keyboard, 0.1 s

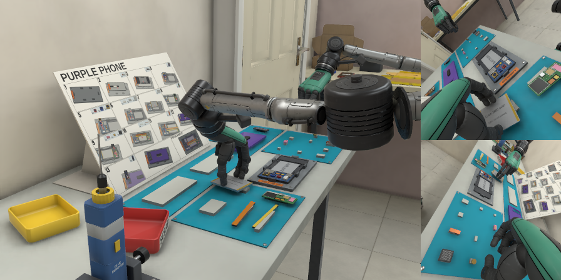R 325 337 1265, 1 100 0, -71 1 -70, 7, tips 17 31 106, 18 63 108, 6 43 74, -10 40 66, -22 39 60. L 53 384 897, 0 100 -1, -63 -1 -78, 41, tips 14 -18 124, 23 -73 125, 6 -76 125, -9 -41 58, -21 -40 53. Base. Camera 1263, 0 31 95, 100 -1 0

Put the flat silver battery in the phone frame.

R> x1 L> d3 r4 w2 q4 x15 ring -1 -1 -1 little 0 -1 -2
